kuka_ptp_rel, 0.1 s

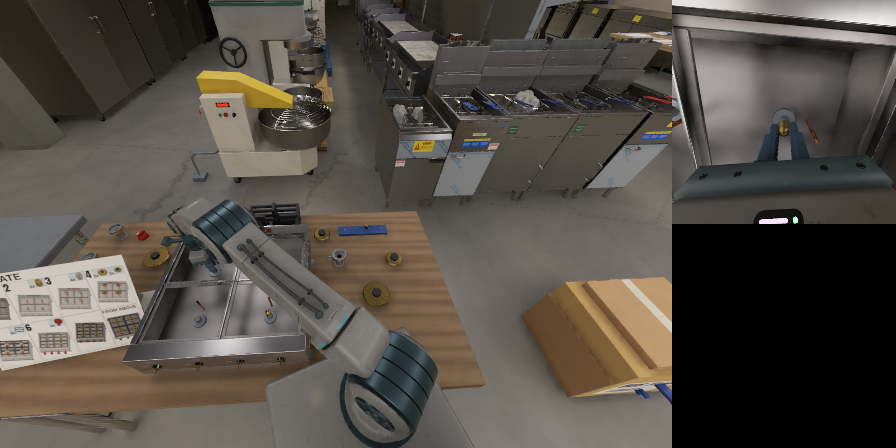R joints -33 68 -4 57 5 55 -54, 634 345 106, -1 0 -100, 99 -14 -1, 15. Torso joints 603. Base. Head -21 46. Camera -3 120 855, 64 -25 -72, -36 -93 0

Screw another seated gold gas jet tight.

PTP_REL {A1 -1.10, A2 0.03, A3 -2.28, A4 0.26, A5 2.24, A6 -0.16, A7 10.50}
GRIP(0.0)
